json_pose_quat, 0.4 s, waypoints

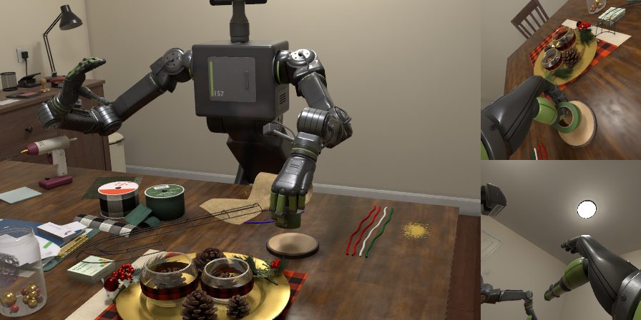R 431 -256 321, 0 100 1, 1 -1 100, 96, tips 15 -12 123, 21 106 124, 4 106 125, -13 107 122, -28 104 102. L 672 356 78, -2 -7 -100, -99 12 1, 5, tips 15 -36 123, 24 -56 125, 6 -57 124, -10 -42 56, -22 -42 51. Camera 1802 730 580, -88 -37 -29, -38 93 -3
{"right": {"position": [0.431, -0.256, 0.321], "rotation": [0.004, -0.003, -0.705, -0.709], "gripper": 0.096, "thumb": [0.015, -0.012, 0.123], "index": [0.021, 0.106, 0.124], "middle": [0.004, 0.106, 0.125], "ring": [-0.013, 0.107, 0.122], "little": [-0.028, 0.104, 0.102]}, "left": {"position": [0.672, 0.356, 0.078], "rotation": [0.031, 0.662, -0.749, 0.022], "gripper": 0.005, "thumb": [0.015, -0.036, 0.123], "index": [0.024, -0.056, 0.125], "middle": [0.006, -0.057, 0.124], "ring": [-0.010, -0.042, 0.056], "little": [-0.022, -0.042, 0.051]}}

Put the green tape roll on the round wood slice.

{"left": {"position": [0.673, 0.360, 0.068], "rotation": [0.030, 0.665, -0.746, 0.022], "gripper": 0.000, "thumb": [0.016, -0.045, 0.120], "index": [0.023, -0.051, 0.123], "middle": [0.006, -0.051, 0.121], "ring": [-0.011, -0.042, 0.056]}}
